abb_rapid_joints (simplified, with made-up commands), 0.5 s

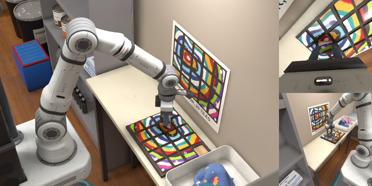R joints 18 17 115 0 47 15, 490 -141 867, 0 1 -100, -55 -83 -1, 43. Torso joints 372. Camera -172 -1079 2057, 37 64 -68, 87 -50 0
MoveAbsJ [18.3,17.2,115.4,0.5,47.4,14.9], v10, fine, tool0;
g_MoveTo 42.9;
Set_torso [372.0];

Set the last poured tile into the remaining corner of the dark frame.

MoveAbsJ [29.6,28.5,98.0,-0.6,53.3,47.6], v300, fine, tool0;
g_MoveTo 34.9;
